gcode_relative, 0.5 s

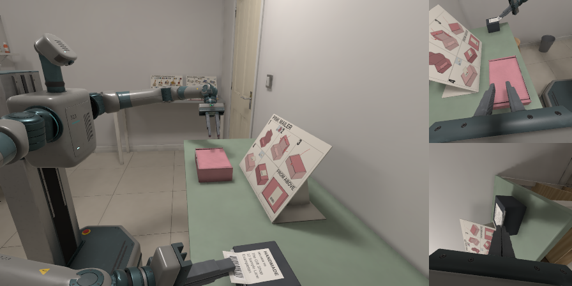R 695 -613 908, 83 46 -32, -33 -4 -94, 0. L 707 72 972, 8 -70 -71, -100 -8 -3, 31. Base. Camera 638 -937 1303, 7 93 -35, 100 -6 3

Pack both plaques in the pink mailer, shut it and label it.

T1 G91 G1 X-10.3 Y12.2 Z67.9 A0.0 B0.0 C0.0 S0.0
